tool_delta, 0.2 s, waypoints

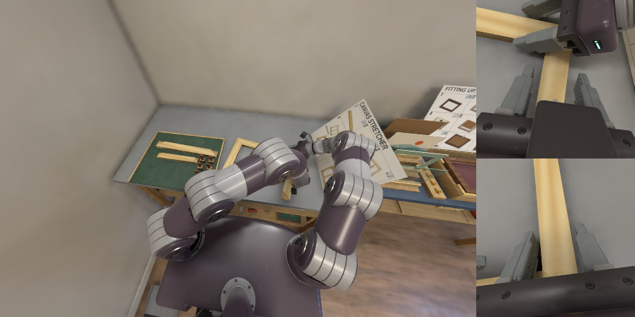R 261 712 516, -72 64 27, 35 0 94, 50. L 279 686 418, 24 70 67, 94 0 -34, 56. Base. Camera 735, 0 83 56, 100 0 0

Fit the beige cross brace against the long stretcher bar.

R513500514500500500505 L521495478499500501500 B500500500
